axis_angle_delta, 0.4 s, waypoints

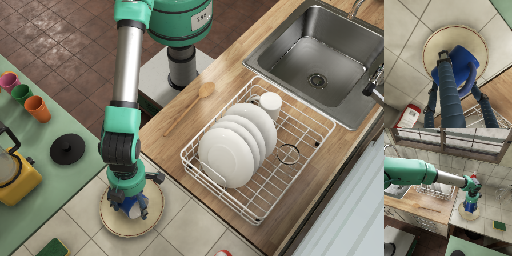R 587 -830 58, 6 -16 -99, -99 10 -8, 89. Camera 965 -937 1075, -36 36 -86, 75 66 -3

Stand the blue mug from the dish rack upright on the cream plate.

position: 0.0 0.0 1.8; rotation: -0.01 -1.00 0.07 17.8; gripper: 6.1
